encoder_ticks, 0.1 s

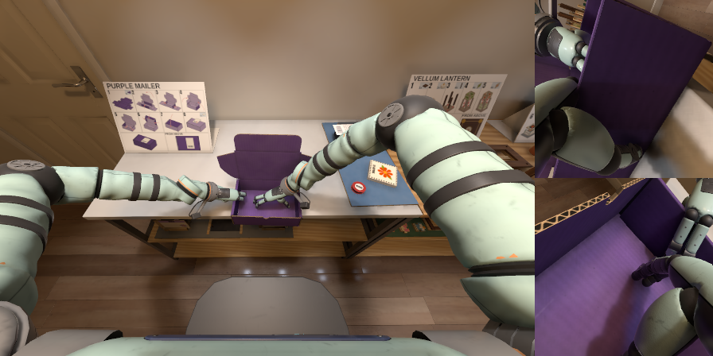R joints 98 22 -138 84 41 19 43, 425 -19 805, -2 0 -100, 2 100 0, 81, tips 12 -21 98, 16 99 97, 2 103 95. L joints 68 55 -102 98 8 2 31, 453 116 818, 40 -16 -90, 1 99 -17, 7, tips 10 -32 103, 18 -51 104, 4 -52 105. Torso joints 291. Base. Head 0 49. Camera 103 0 1412, 60 0 -80, 0 -100 0
3165,2299,479,3003,2513,2267,2533,81,12,-21,98,16,99,97,2,103,95,2822,2678,890,3163,2136,2072,2405,7,10,-32,103,18,-51,104,4,-52,105,291,0,0,2048,2049,2601

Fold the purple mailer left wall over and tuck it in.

3182,2290,465,3007,2510,2274,2547,81,13,-9,102,18,91,101,3,100,97,2798,2677,911,3161,2124,2059,2390,14,13,-25,104,18,-60,105,4,-60,106,289,0,0,2048,2048,2601
